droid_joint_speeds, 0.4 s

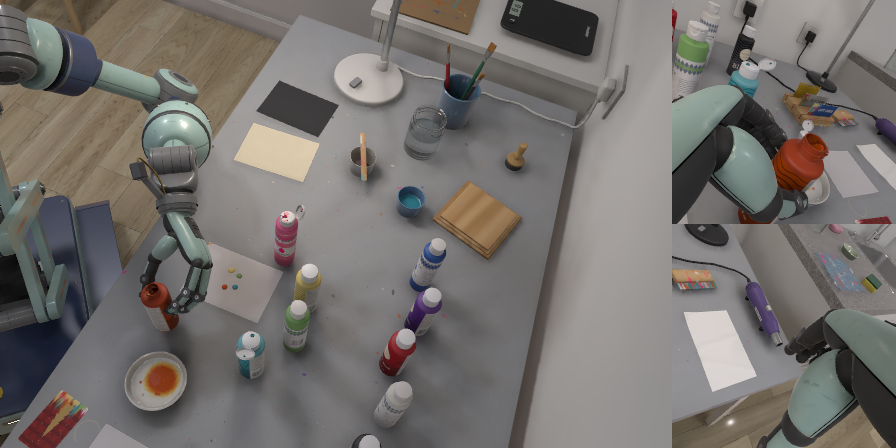R joints 110 15 -85 87 -107 90 -109, 589 18 1038, 0 0 -100, 100 0 0, 96, tips 15 -12 123, 21 106 124, 4 106 125, -13 107 122. L joints -20 43 31 133 54 -51 73, 469 368 877, 56 -67 -49, -78 -62 -3, 35, tips 16 -20 124, 21 -70 125, 4 -70 125, -12 -65 121. Torso joints 261. Camera 898 395 1722, -47 28 -83, 35 93 11

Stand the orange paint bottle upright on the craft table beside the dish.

[0.00, 0.00, 0.00, 0.00, 0.00, 0.00, 0.00, 0.00, 0.000, 0.000, 0.000, 0.000, 0.000, 0.000, 0.000, 0.000, 0.000, 0.000, 0.000, 0.000, -0.09, -0.13, -0.04, -0.04, -0.04, 0.15, -0.07, 0.79, 0.000, 0.000, 0.000, 0.000, 0.000, 0.000, 0.000, 0.000, 0.000, 0.000, 0.000, 0.000, 0.000]
